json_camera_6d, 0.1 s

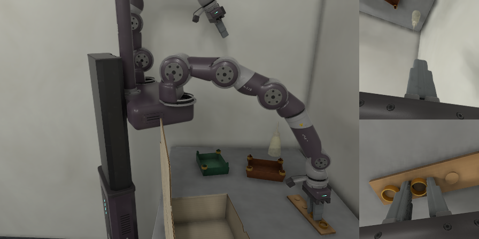R 486 339 927, 11 95 31, -6 -30 95, 27. L 210 -397 1193, 53 78 35, -13 -33 93, 0. Base. Camera 658, -1 -94 -33
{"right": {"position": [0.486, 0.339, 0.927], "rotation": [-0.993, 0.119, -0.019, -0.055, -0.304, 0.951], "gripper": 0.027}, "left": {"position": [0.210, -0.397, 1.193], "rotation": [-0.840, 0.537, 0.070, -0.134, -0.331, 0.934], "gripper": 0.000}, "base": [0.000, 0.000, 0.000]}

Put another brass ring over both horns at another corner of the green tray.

{"right": {"position": [0.487, 0.336, 0.926], "rotation": [-0.993, 0.119, -0.020, -0.055, -0.304, 0.951], "gripper": 0.001}, "left": {"position": [0.210, -0.397, 1.193], "rotation": [-0.840, 0.538, 0.070, -0.134, -0.330, 0.934], "gripper": 0.000}, "base": [0.000, 0.000, 0.000]}
